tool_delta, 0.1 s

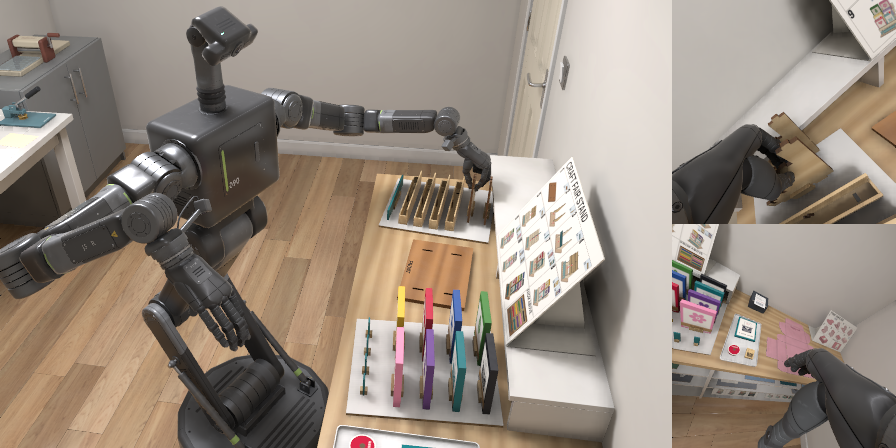R -216 765 801, 0 100 0, 84 0 -55, 96, tips 15 -12 123, 21 106 124, 4 106 125, -13 107 122, -28 104 102. L 416 1000 1644, 0 100 0, -96 0 29, 1, tips 15 -38 124, 24 -54 125, 6 -54 125, -10 -40 60, -21 -39 55. Base. Camera 1128, -1 57 82, 100 1 0

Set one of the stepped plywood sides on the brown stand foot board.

R500500500t500500500i500500500m500500500r500500500l500500500 L500501487500500500499t501488496i498507498m500506497r500499498l500500498 B500500500
